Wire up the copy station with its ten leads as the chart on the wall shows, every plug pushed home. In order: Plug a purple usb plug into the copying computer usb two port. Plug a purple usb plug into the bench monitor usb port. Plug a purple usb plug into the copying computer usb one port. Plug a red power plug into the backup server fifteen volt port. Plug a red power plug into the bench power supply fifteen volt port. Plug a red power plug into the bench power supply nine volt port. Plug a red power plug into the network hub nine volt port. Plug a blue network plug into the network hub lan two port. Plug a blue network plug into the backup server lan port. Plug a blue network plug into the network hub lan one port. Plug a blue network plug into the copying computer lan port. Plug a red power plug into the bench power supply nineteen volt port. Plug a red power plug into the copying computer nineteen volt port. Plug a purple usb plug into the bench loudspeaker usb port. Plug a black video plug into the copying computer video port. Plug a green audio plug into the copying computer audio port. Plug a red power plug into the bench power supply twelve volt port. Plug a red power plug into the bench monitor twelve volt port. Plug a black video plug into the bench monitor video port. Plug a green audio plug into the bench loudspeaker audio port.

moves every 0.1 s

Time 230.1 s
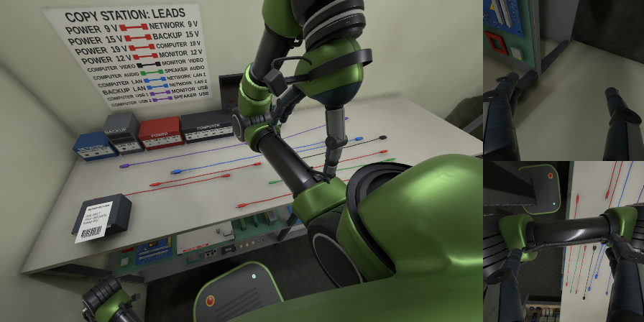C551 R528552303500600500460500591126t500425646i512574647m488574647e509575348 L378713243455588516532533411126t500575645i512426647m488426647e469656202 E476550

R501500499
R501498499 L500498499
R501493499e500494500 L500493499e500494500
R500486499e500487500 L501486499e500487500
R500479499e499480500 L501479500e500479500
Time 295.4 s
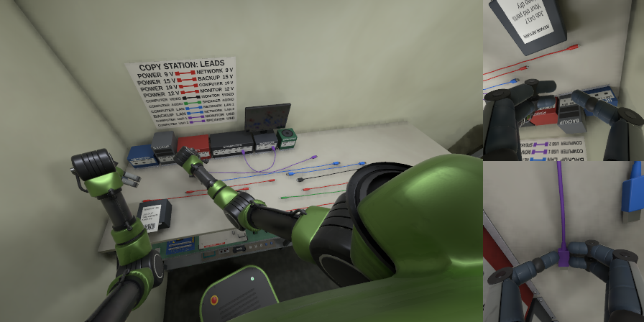C551 R437688384495600504500504400011t500486628i512514631m488514630e502637304 L390640337508596528403500526020t500519629i512482630m488482630e427647261 E476550

R509464509502498508500
R517456515503495513500t500503499i500497498
R526452522505492516500m500497499
R535453529509490513500
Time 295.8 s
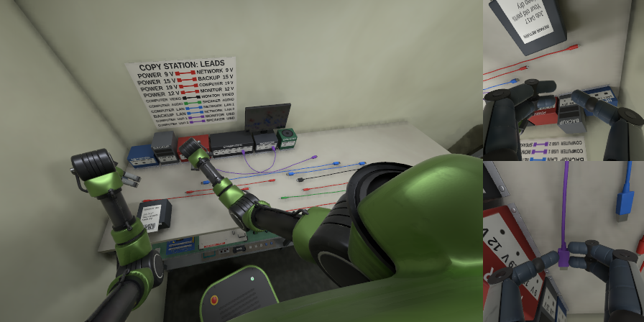C551 R440677388486599506503506400011t500486628i512514631m488514630e508640305 L390640337508596529403500526020t500519629i512482630m488482630e427647261 E476550

R541457534512489507500t500503499
R544465538514489499500
R544474539515490493500
R539486537514493489500
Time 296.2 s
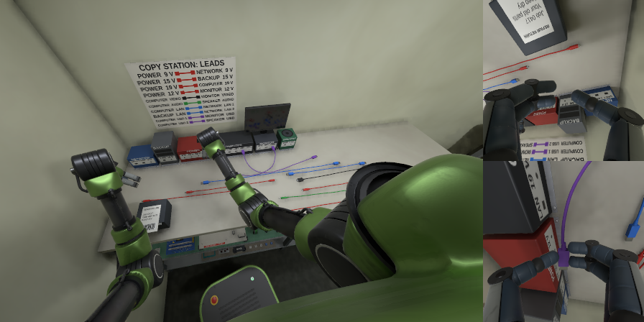C551 R454663401479596517516521403012t500485629i512514630m488514631e515642307 L390640337508596528403500526020t500519629i512482630m488482630e427647260 E476550

R531497533512495487500
R520506525509498488500
R511511517506499490500
R505511509
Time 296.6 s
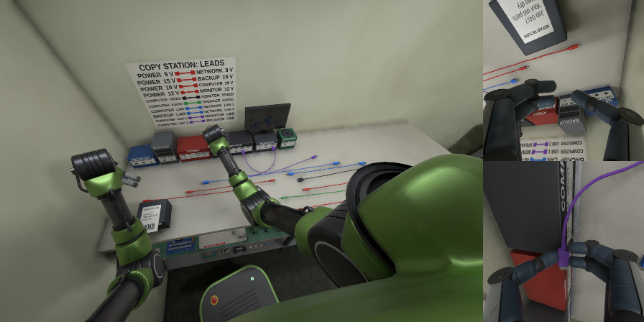C551 R462664410490596527523529407012t500485629i512514630m488514631e516642309 L390640337508596528403500526020t500519629i512482630m488482630e427647260 E476550

R501510504
R500508502
R500510502
R500512503
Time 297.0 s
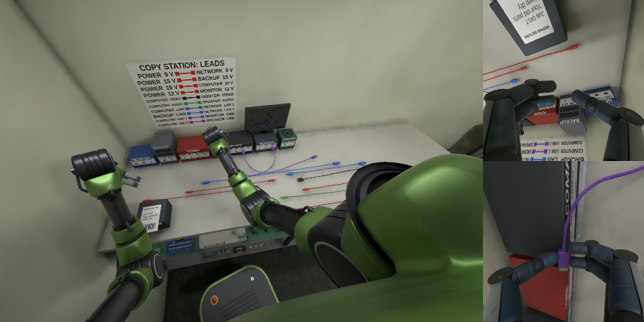C551 R462666412493595529524530408011t500486629i512514629m488513630e516641310 L390640337508595529403500526020t500519629i512482630m488482630e427647261 E476550

R500512503t500504499i500497499m500496499
R500512502
Rm500495498
Rt500503499
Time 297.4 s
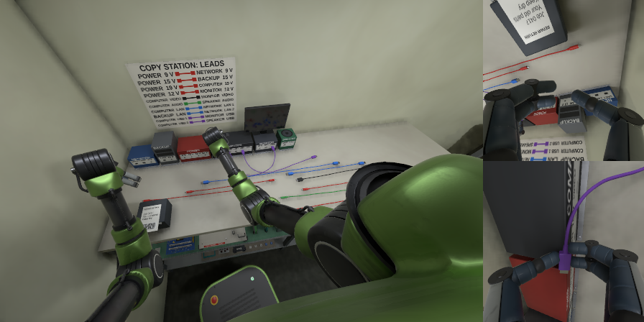C551 R462667414492595530524531408010t500487627i512514629m488514630e516641311 L389640338508595529403500526020t500519629i512482630m488482630e426647262 E476550

Rt500503500
hold
hold
R504500494498503500500t500505499i500495499m500493498
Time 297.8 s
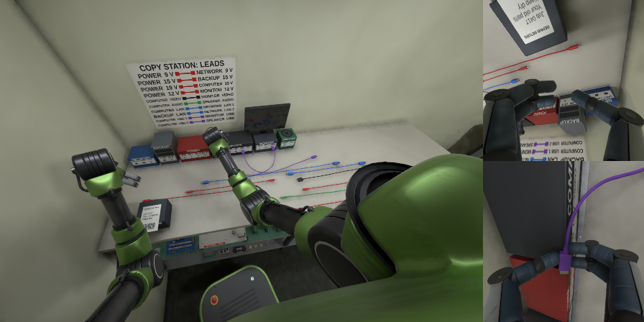C551 R462667414492595530524531408010t500488626i512514629m488514630e516641311 L389640338508595529403500526020t500519629i512482630m488482630e426647262 E476550

R508491488498507501500t500506498i500494498
R515488481496514501500t500507497m500493497
R520488475495521502500m500493497
R526492471493528504500t500506498
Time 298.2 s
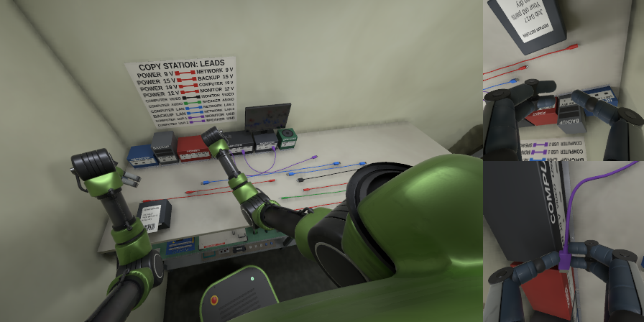C551 R467664407495596527508527404009t500487627i512513630m488514630e517643307 L390640337508596528403500526020t500519629i512482630m488482630e427647260 E476550

R529497471493533506500t500507497
R530500475493536508500
R530502479493537509500
R530502483494538510500i500494497
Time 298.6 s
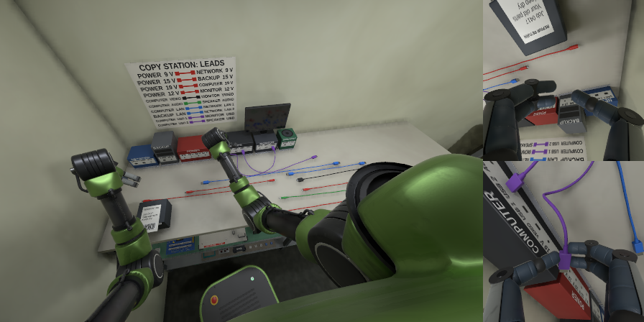C551 R476664399495598521469519407009t500488627i512513630m488514630e518645304 L390640337508596528403500526020t500519629i512482630m488482630e427647261 E476550

R530502485494538510500
R529501487495538510500
R529501489496538510500
R528501492497538510500
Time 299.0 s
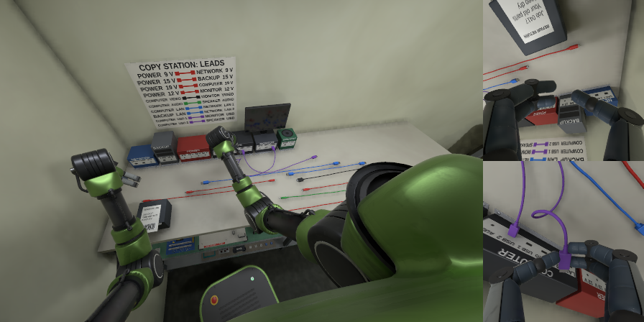C551 R485665395492598519432508428009t500488627i512513630m488514630e520646304 L390640337508596528403500526020t500519629i512482630m488482630e427647261 E476550

R528503494498538509500t500506497i500495498m500493497
R527506499497538507500t500507497
R525512504495536504500i500494497m500492496
R519523514491530500500t500506498i500495498m500493497
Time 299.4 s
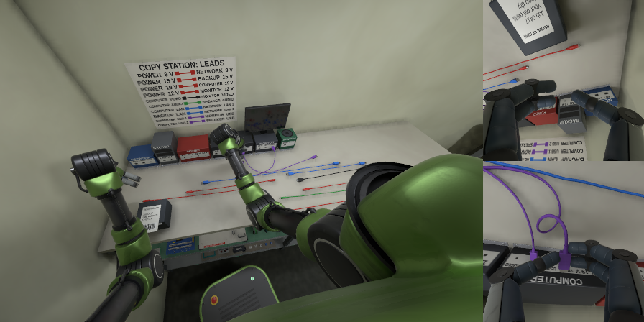C551 R494668395492598519408500461009t500488628i512514630m488514631e521645307 L390640337508596528403500526020t500519629i512482630m488482630e427647261 E476550

R512533522487522496500t500504498i500496498m500494497
R505535525486512495500
R502532524488506495500t500506497i500495498m500493497
R500522517492502497500t500507496i500494497m500492496
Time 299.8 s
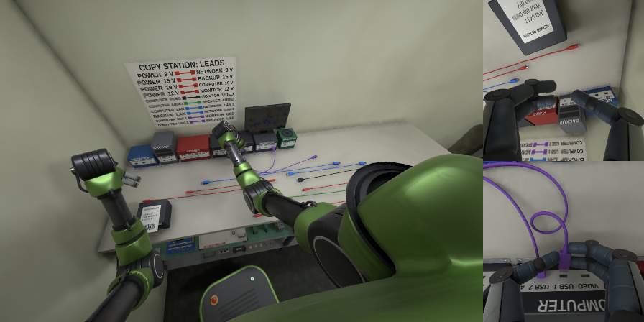C551 R496678402498600506403500475010t500487628i512514630m488514631e518636317 L390640337508596528403500526020t500519629i512482630m488482630e427647260 E476550

R500514511t500508496i500493497
R500507506
R500504504t500505498i500496498m500494497
R500502502500500500500
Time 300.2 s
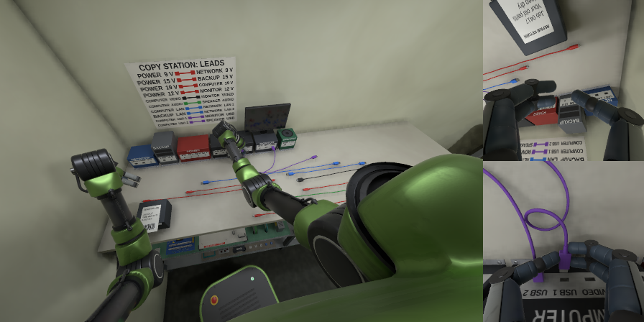C551 R495682405500600502403500476009t500488628i512513630m488514631e517632322 L390640337508596528403500526020t500519629i512482630m488482630e427647260 E476550

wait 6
R500499499
hold
hold
R500498501501497501500
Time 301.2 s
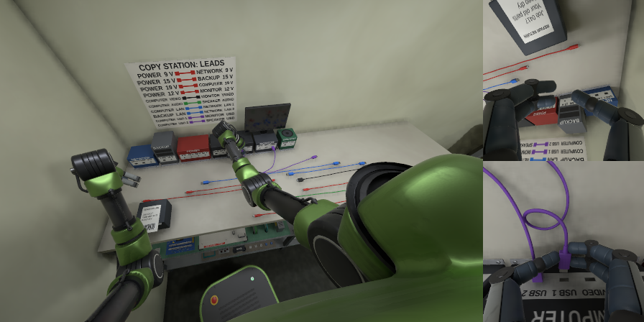C551 R495682405500600502403500476009t500487628i512514630m488514631e517632322 L390640337508596528403500526020t500519629i512482630m488482630e427647260 E476550

R500498503502494502500
R500497505503492502500
R500498506504492502500
R500498506
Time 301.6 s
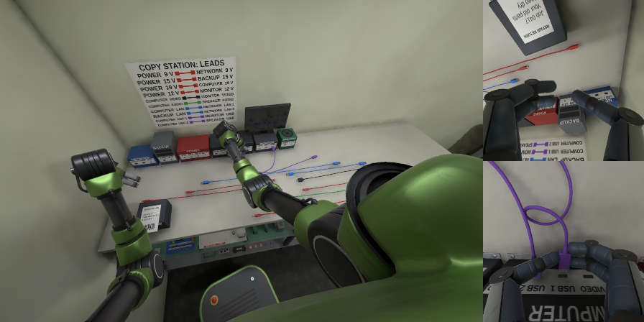C551 R495681407497600505405499469009t500487628i512514630m488514631e518633321 L390640337508596528403500526020t500519629i512482630m488482630e427647260 E476550

R500499505
R500498505
R499499505
R499499505
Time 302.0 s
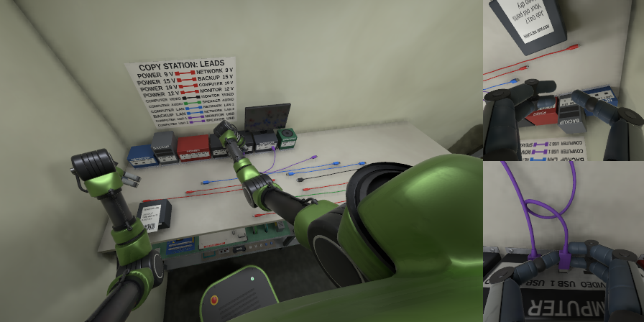C551 R495681409497600506406499467010t500487628i512514630m488514631e518632322 L390640337508596528403500526020t500519629i512482630m488482630e427647260 E476550

R499499504
R500499504t500506497i500494497m500493497
Rt500507496m500492496
Rt500508496i500493497
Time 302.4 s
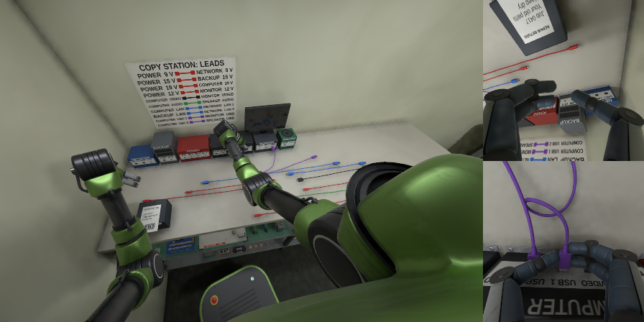C551 R495681410497600506406499467009t500488628i512514630m488514631e517631323 L389640337508596529403500526020t500519629i512482630m488482630e427647261 E476550

hold
hold
R499499504500498500500t500511493i500490495m500488494
R499499506501497501500t500512492i500489494
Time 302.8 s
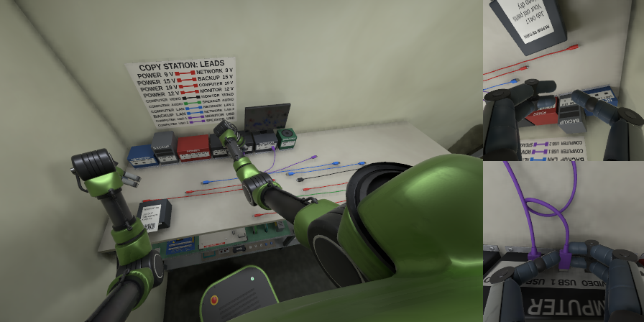C551 R495681410497600506406499467009t500488628i512514631m488514631e517631323 L389640337508596529403500526020t500519629i512482630m488482630e427647261 E476550

R499499508
R499499509
R498498510
R498498511
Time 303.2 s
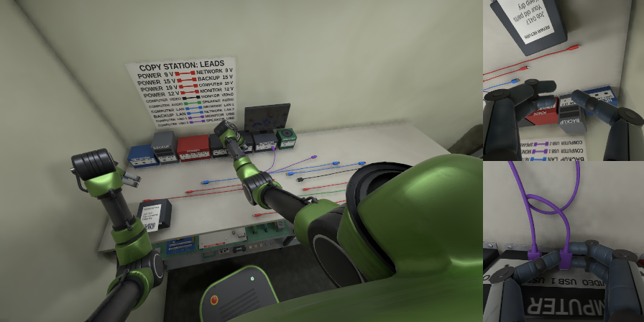C551 R495682412496600506407499464008t500489627i512514630m488514631e517631325 L389640338508595529403500526020t500519629i512482630m488482630e426647262 E476550

R498499510500500500500
hold
R499498503
R500498500
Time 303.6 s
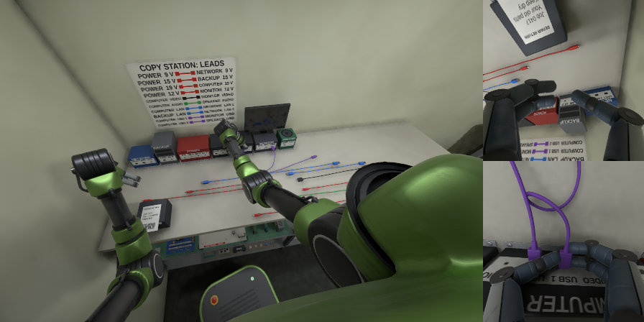C551 R494682413496600506407499464008t500489627i512514630m488514631e517630326 L389640338508595529403500526020t500519629i512482630m488482630e426647262 E476550

R500498499
hold
hold
hold
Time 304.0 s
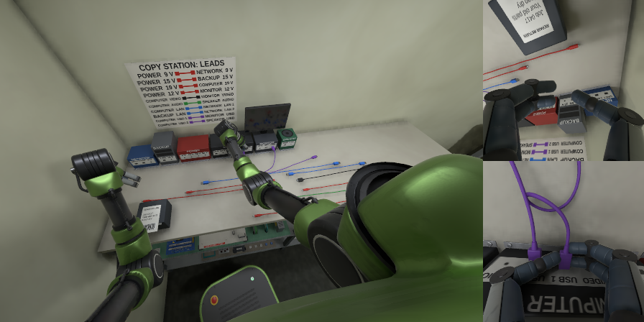C551 R495682411496600506407499464008t500489627i512514630m488514631e517631323 L389640337508596528403500526020t500519629i512482630m488482630e427647261 E476550

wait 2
Rt500510494i500490495m500489494
Rt500503499i500496498m500495497
R500499499t500495502i500502500m500501499
Rt500493503i500504501m500504500
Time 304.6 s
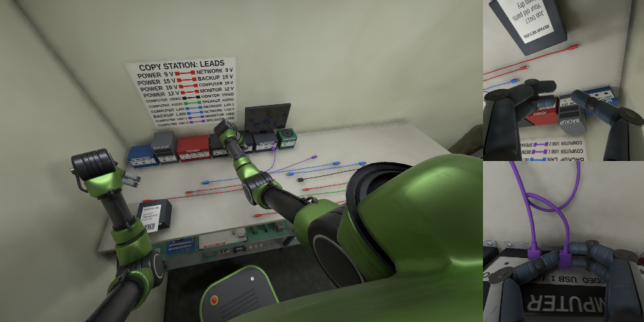C551 R495681411496600506407499464011t500487628i512515630m488515631e517631323 L390640337508596528403500526020t500519629i512482630m488482630e427647261 E476550

Rt500493502i500504500
R501499498t500493502m500504500
R501493498t500493502m500501500
R501484497501500500500t500494502
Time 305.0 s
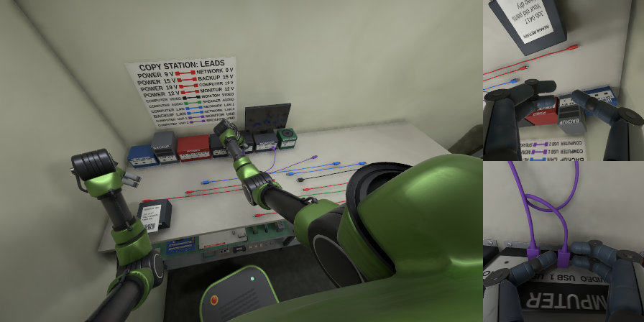C551 R495680411497600507407499464021t500481629i512518630m488518631e518631323 L390640337508596528403500526020t500519629i512482630m488482630e427647260 E476550

R502471492502500501500t500495502
R502460486504500501500t500500501
R503451475507500503500t500502500
R505447466510500503500t500503499i500499500
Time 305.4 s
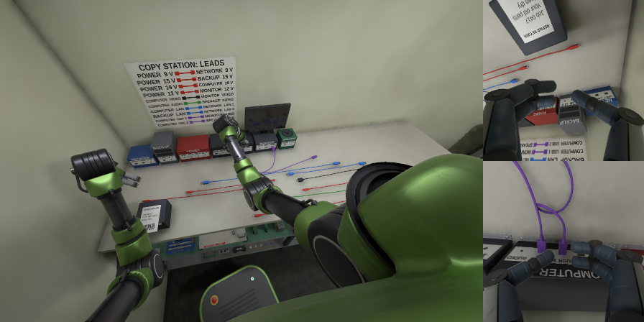C551 R495668406495599512407499464022t500479630i512518630m488518631e518634319 L390640337508596528403500526020t500519629i512482630m488482630e427647260 E476550

R506451462510500504500
R508459464509500504500
R507471471506500503500t500501500
R505481479504500502500
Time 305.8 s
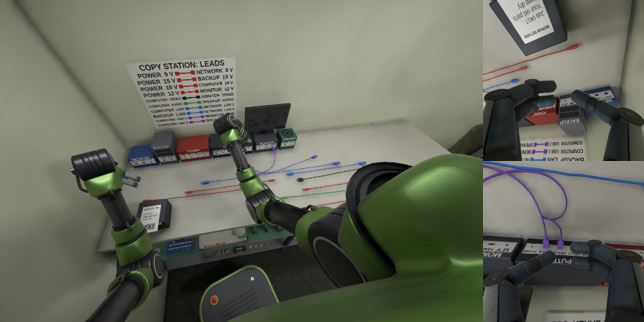C551 R497655396491597522407499464020t500481630i512517630m488518631e521642311 L390640337508596528403500526020t500519629i512482630m488482630e427647261 E476550

R503490488
hold
hold
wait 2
R501497499 L501497499
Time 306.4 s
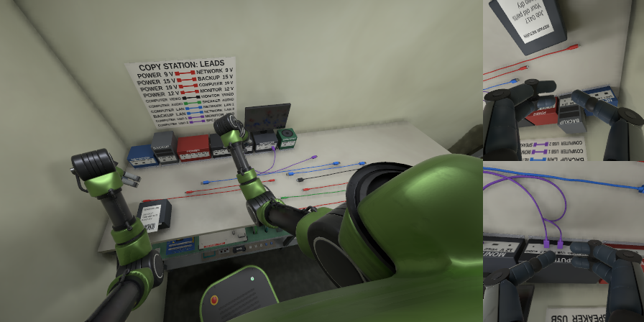C551 R497653394490597523407499464019t500481630i512517630m488518631e521643309 L390640337508596528403500526020t500519629i512482630m488482630e427647260 E476550

R501490499e499490501 L501491499e500491501
R501481499e499481501 L501481499e500482501
R500472499e499473502 L500472499e499473502
R500467499e499470503 L500467499e498470503
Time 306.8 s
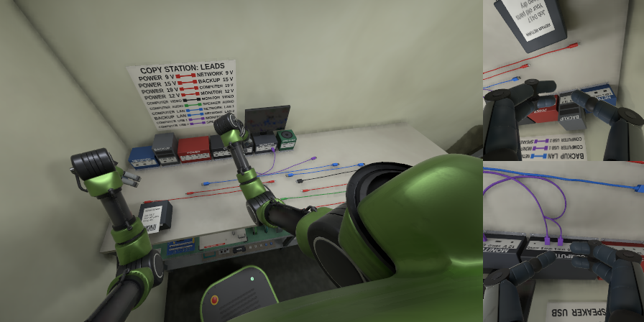C551 R498653394490597523407499464019t500481630i512517630m488518631e521642309 L390639337508596528403500526020t500519629i512482630m488482630e427646261 E476550

R500467499e498470503 L500467499e498470503
R500471499e499471501 L501471499e499472501
R501480499e501476499 L501480499e501477497
R501489499
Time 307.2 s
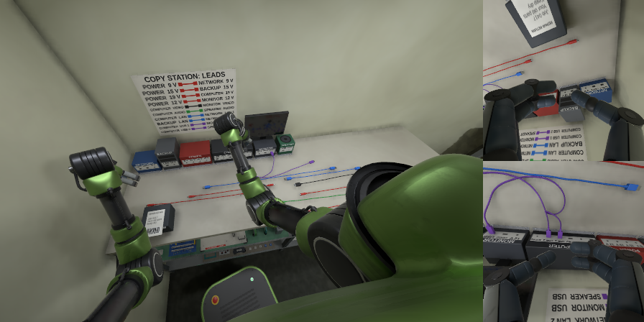C551 R497652394490597523407499464019t500481630i512517630m488518631e521642310 L390638337508596529403500526020t500519629i512482630m488482630e426646261 E476550

hold
hold
L500499499
hold
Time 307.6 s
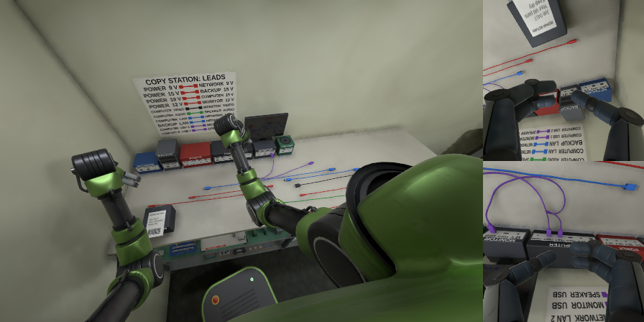C551 R498653394490597523407499464019t500481630i512517630m488518631e521643309 L390640337508596528403500526020t500519629i512482630m488482630e427647260 E476550

hold
R512507495498495500500t500499500i500501500m500501500 L513499504500503500500
R524516490496490499500 L528499510500507500500
R540527484494484498500 L547499517500511500500
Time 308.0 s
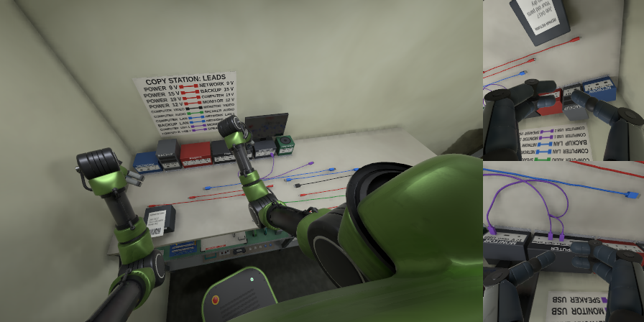C551 R502656393489597520409499459021t500480630i512518630m488518631e524645308 L395640339509596528405500530020t500519629i512482630m488482630e428647261 E476550

R551533478493479498500 L561499521500514500500
R559536472492476497500 L570499521500516500500
R563536467493474497500 L575499520500517500500
R563533462494473496500 L577499516501517500500
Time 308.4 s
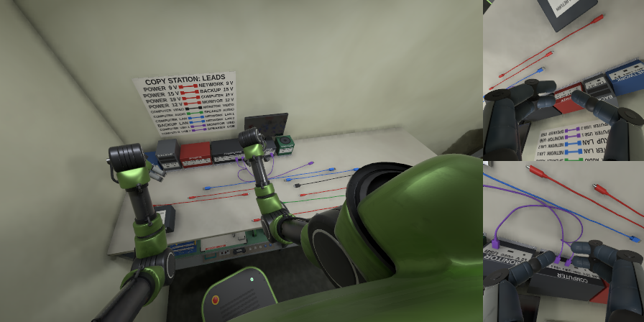C551 R520668384489599508423497436021t500480630i512518630m488519631e534652297 L416640346513596526411500546020t500519629i512482630m488482630e435647263 E476550

R563530458496473496500 L578499513501518500500
R561526454498472495500 L579499508501518499500
R559523451500473494500 L580500504500518499500
R554518452501475494500 L580500500500518499500
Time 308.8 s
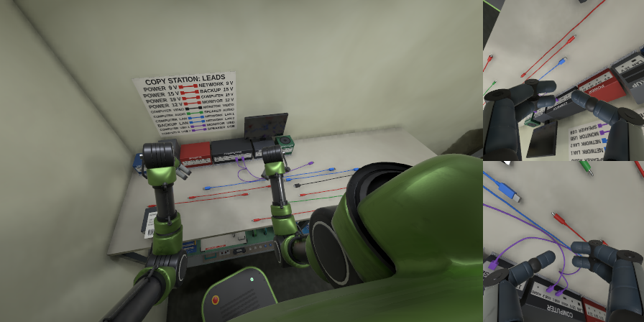C551 R540677369492600503446498416021t500480630i512518630m488519631e544659278 L442640349518596523422500563020t500519629i512482630m488482630e444648264 E476550

R546513455502478494500 L579500497500518499500
R535507464503482495500 L579499493500518499500
R524504473503487496500 L578500489500518499500
R514501484 L578499485500518499500
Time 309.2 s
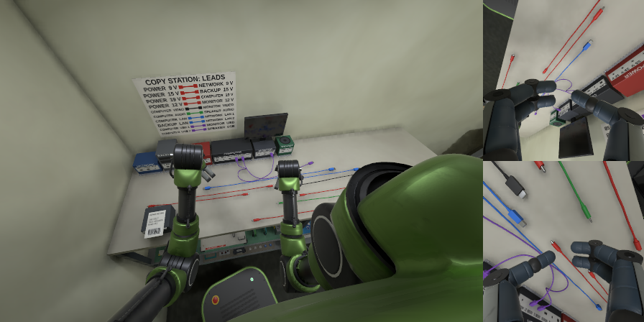C551 R551680358497600505463503407021t500480630i512518630m488519631e546660262 L468640347523596519436500577020t500519629i512482630m488482630e453648264 E476550

L576500482500517500500
R502499496500499499500 L570499480500516500500
L561499480500514499500
L547499482500512499500
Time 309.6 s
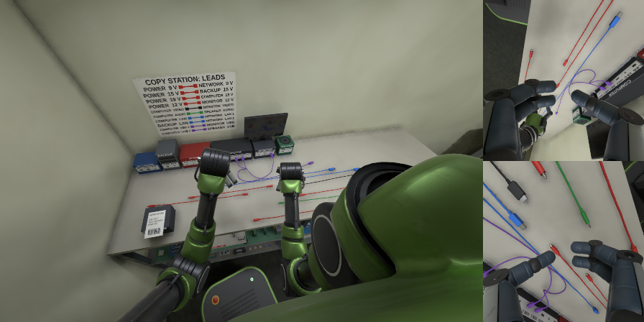C551 R552680357498600505465504406021t500480630i512518630m488519631e546660259 L490640341525596514451500587020t500519629i512482630m488482630e461648261 E476550

L534499485500509499500
L520499490
L510499494
hold
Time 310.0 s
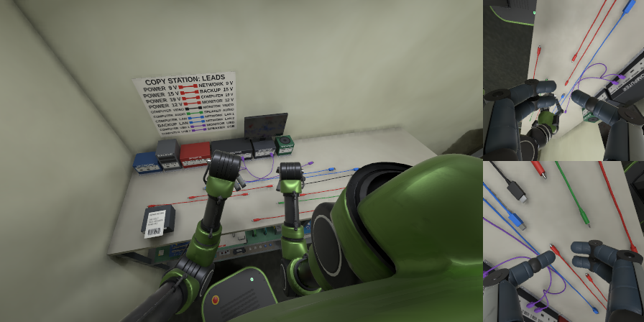C551 R552680357498600505465504406021t500480630i512518630m488519631e546660259 L497640339526596513456500590020t500519629i512482630m488482630e464648260 E476550

hold
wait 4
L497500498
R499499499
hold
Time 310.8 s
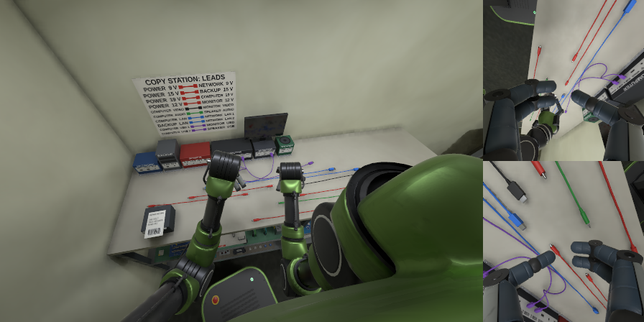C551 R552680357498600505465504406021t500480630i512518630m488519631e546660259 L497640338527596513456500590020t500519629i512482630m488482630e464648260 E476550

hold
hold
hold
B501507500
B503519500
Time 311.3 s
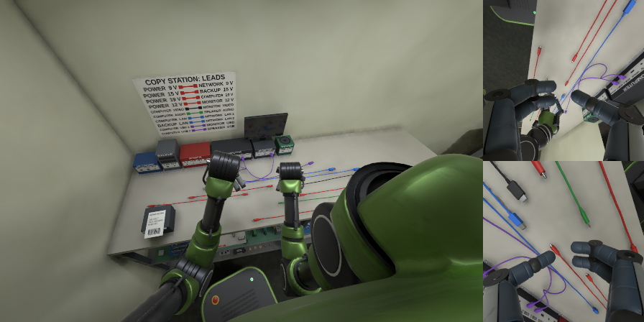C551 R551680357498600505465503406021t500480630i512518630m488519631e545660259 L496640338526596513456500590020t500519629i512482630m488482630e463648260 E476550

B506534500
B508546499
B509556499
B510560499
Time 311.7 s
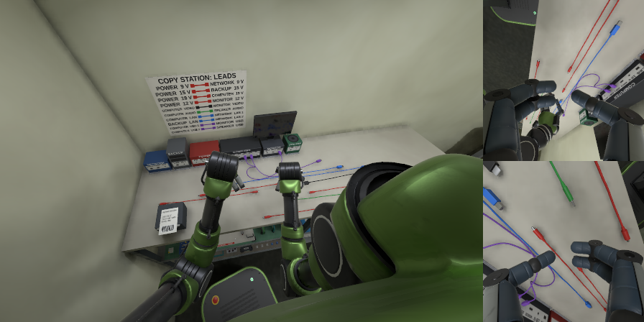C551 R551680357498600505465504406021t500480630i512518630m488519631e545660259 L495640338527596513456500590020t500519629i512482630m488482630e463648259 E476550

B510560500
B510556499
B508548499
B506536499
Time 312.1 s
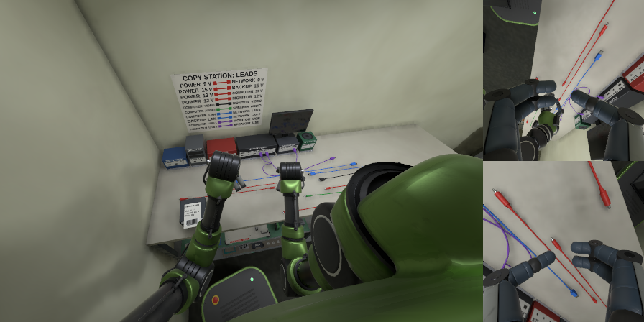C551 R552680357498600505465504406021t500480630i512518630m488519631e545660259 L497640339527595513456500590020t500519629i512482630m488482630e463648260 E476550

B504522500
B502509502
B500501510
B500499524
